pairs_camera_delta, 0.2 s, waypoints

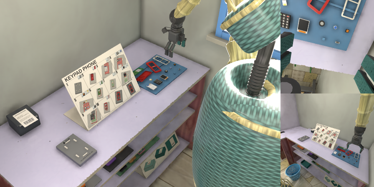R 203 -251 1960, 2 69 72, 64 -56 52, 112. Camera 1264, 1 -76 -65

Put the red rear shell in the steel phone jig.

position x=-11 y=+5 z=-8 rotation rx=-4.1 ry=-1.4 rz=+0.8
